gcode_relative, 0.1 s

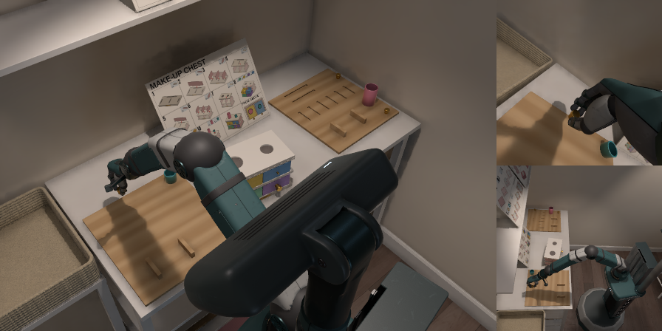R 745 -63 899, 7 8 -99, 97 -24 5, 11, tips 15 34 124, 24 60 126, 6 60 125. Base. Camera -147 391 1980, 45 -52 -73, -75 -66 0

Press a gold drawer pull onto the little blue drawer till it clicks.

G91 G1 X-16.7 Y-17.2 Z15.3 A2.0 B-1.4 C-4.5 S0.0
